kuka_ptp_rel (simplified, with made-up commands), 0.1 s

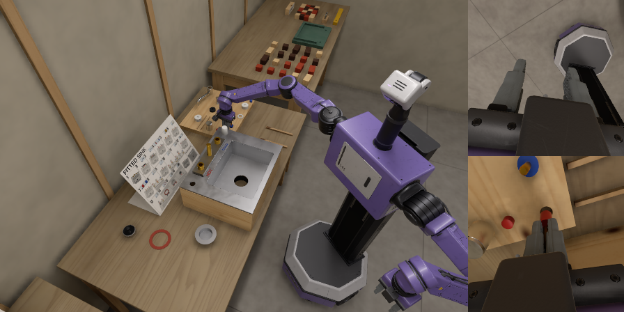R joints 75 91 81 62 79 81 -87, 343 -726 87, 0 0 -100, -53 84 0, 7. L joints 155 101 51 128 -14 -157 100, 340 399 327, 0 0 -100, 0 -100 0, 51. Torso joints 767. Base. Camera 884 439 1323, -30 -58 -76, -89 45 0

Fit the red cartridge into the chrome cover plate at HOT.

R: PTP_REL {A1 1.76, A2 0.82, A3 2.43, A4 1.37, A5 -4.13, A6 4.95, A7 -1.76}
R: GRIP(0.0)
